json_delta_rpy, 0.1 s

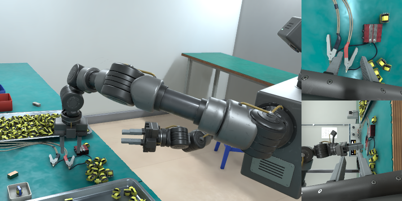R 567 240 96, 66 75 0, 17 -15 -97, 31. L 675 404 50, 11 -8 -99, -59 -81 0, 45. Camera -201 1034 614, 61 -73 -32, -74 -66 10

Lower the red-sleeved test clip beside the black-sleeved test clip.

{"left": {"position": {"x": -1.6, "y": 0.0, "z": 12.2}}}
